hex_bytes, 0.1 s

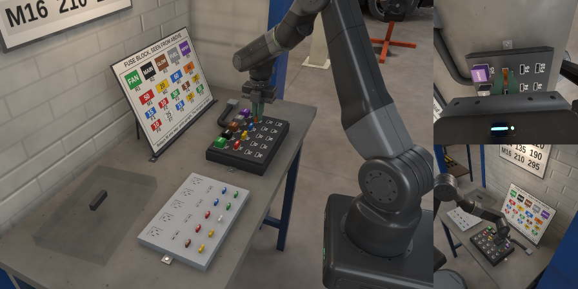R 141 611 1038, 0 100 0, 90 0 -44, 8. Base. Camera 653, 0 58 82, 100 1 0

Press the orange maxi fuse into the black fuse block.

7FC8017FE800800800CF8800800800
